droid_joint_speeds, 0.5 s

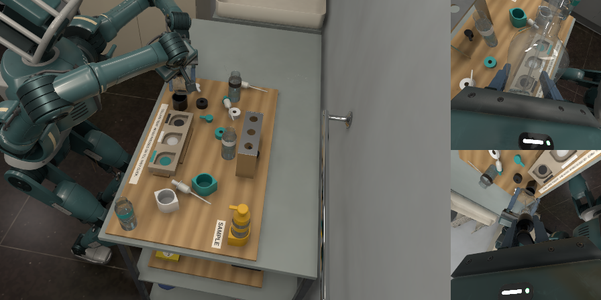R joints 142 14 -123 82 -6 66 78, 414 58 320, -15 59 -79, -61 -69 -39, 29. L joints 110 65 -93 122 -62 58 -20, 401 125 195, 17 -65 -75, -97 -25 0, 61. Torso joints 261. Base. Camera 681 -761 1004, -9 63 -78, 98 18 3

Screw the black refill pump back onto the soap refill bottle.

[-0.03, -0.04, 0.00, 0.05, -0.01, -0.10, 0.01, 1.00, 0.00, 0.00, 0.00, 0.00, 0.00, 0.00, 0.00, 0.53, 0.000, 0.000, 0.000, 0.000]
